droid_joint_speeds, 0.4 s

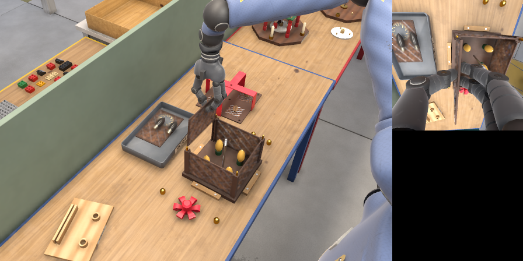R joints 131 44 -131 103 -71 33 -40, 738 -324 261, -9 12 -99, -99 -8 8, 0, tips 0 -11 176, 15 11 177, -15 11 177. Torso joints 634. Base. Camera 172 504 1161, 41 -56 -72, -79 -61 2

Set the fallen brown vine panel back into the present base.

[-0.01, -0.06, -0.04, 0.02, 0.03, -0.05, 0.05, 1.00, 0.000, 0.000, 0.000, 0.000, 0.000, 0.000, 0.000, 0.000, 0.000, 0.001, 0.000, 0.000, 0.000]
